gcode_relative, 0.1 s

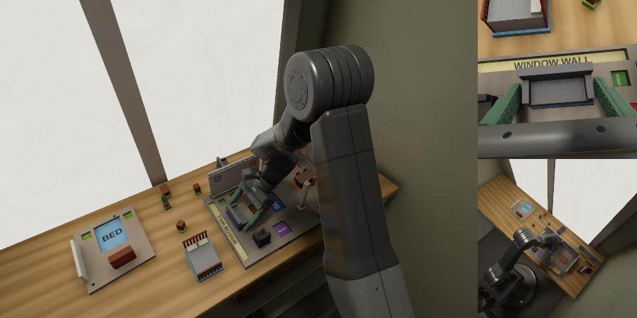R 508 -20 39, 3 67 -75, 100 -5 -1, 90. Base. Camera 123 221 731, 60 -38 -70, -55 -84 -2

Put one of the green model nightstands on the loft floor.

G91 G1 X0.6 Y-0.3 Z14.2
